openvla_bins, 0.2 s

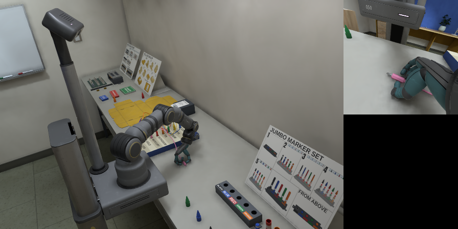R 67 270 1634, 29 95 -9, -94 26 -22, 13, tips 14 21 91, 14 57 91, 6 36 62. Base. Camera 981, -14 -88 -45

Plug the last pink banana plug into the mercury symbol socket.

128 128 128 128 128 128 21 128 132 127 128 124 128 128 128 128 128 128 128
